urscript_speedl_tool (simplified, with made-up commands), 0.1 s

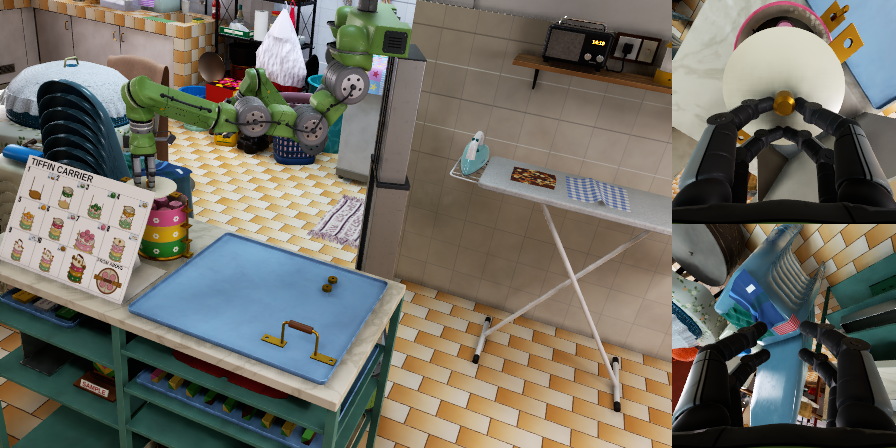R -362 769 2188, -52 85 8, 40 33 -86, 35, tips 18 -26 147, 18 25 146, -18 25 146, -18 -26 146. L -464 716 1538, 0 100 0, 39 0 -92, 18, tips 18 17 147, 18 -17 146, -18 -6 143, -18 5 142. Base. Camera 1761, 5 46 89, 99 -11 0

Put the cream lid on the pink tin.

right: speedl(in_tool([0.000, 0.000, 0.000, 0.00, 0.00, 0.00]), a=5)
right: rq_move(183)
right: set_thumb([0.000, 0.000, 0.000])
right: set_index([0.000, 0.000, 0.000])
right: set_middle([0.000, 0.000, 0.000])
right: set_ring([0.000, 0.000, 0.000])
left: speedl(in_tool([0.000, 0.000, 0.000, 0.00, 0.00, 0.00]), a=5)
left: rq_move(249)
left: set_thumb([0.000, 0.000, 0.000])
left: set_index([0.000, -0.016, 0.009])
left: set_middle([0.000, 0.000, 0.000])
left: set_ring([0.000, 0.000, 0.000])
set_base([0.000, 0.000, 0.00])
